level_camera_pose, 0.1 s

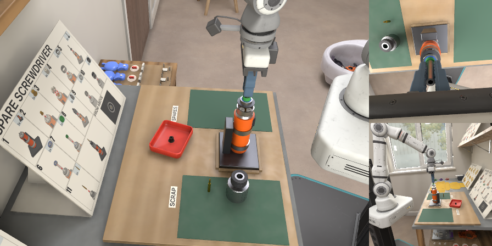R 146 503 632, 0 100 0, 7 0 100, 12. Camera 734, 1 70 72, 100 -1 0
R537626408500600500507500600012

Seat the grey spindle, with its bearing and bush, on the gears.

R537628408500600500507500600000
